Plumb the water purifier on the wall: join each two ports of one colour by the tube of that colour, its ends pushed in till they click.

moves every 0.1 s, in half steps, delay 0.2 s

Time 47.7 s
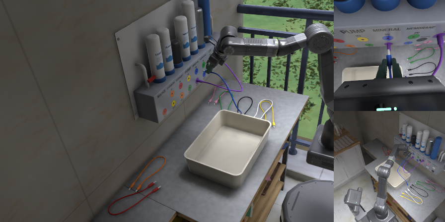C536 R528702608460587527555500583012e640653565

R499500504
hold
hold
hold
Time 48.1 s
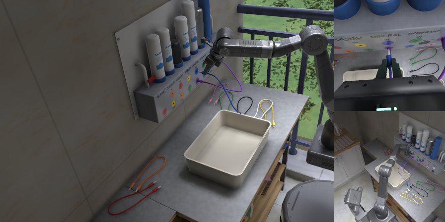C536 R526703609460587527556500583012e637654566

hold
hold
R504498499
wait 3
R493498507499502499500
R483498514
R481500515
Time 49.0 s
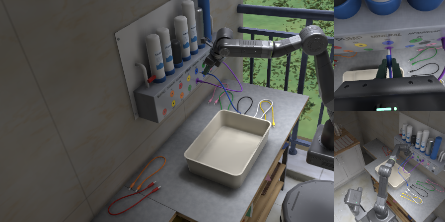C536 R526703609460587527556500583012e636655566

R487498510
R490496507
R491498508
R491498508501500501500
